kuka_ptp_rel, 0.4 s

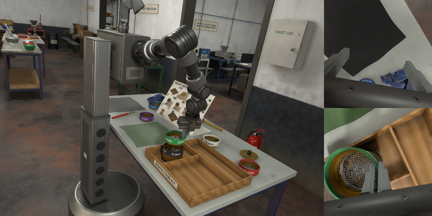R joints 43 117 -99 120 -28 13 19, 134 -554 137, 12 32 -94, 94 -34 0, 4. L joints 111 66 -122 144 -75 -5 105, 319 379 203, 0 -1 -100, 87 50 0, 110. Torso joints 815. Base. Camera -649 -1288 654, 60 72 -34, 79 -60 12

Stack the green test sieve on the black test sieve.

R: PTP_REL {A1 1.83, A2 -3.02, A3 -4.56, A4 -2.11, A5 2.27, A6 -1.61, A7 -0.94}
R: GRIP(0.0)
L: PTP_REL {A1 0.06, A2 0.07, A3 0.01, A4 0.01, A5 -0.03, A6 0.06, A7 -0.05}
